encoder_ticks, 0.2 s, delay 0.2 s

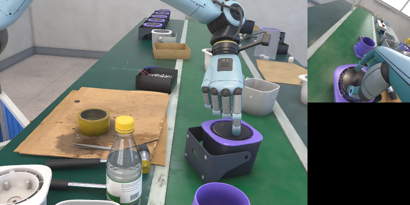R joints -67 31 1 83 -37 81 135, 646 575 120, 14 10 -98, 58 -81 0, 27, tips 23 22 148, 25 84 149, 6 48 76, -12 49 68, -26 49 62. Camera 1038 7 448, -71 58 -40, 62 79 5
1290,2398,2054,2998,1632,2969,3587,27,23,22,148,25,84,149,6,48,76,-12,49,68,-26,49,62

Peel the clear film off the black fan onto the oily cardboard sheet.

1292,2411,2050,2978,1655,3016,3634,27,23,22,148,25,84,149,6,48,76,-12,49,67,-25,49,62
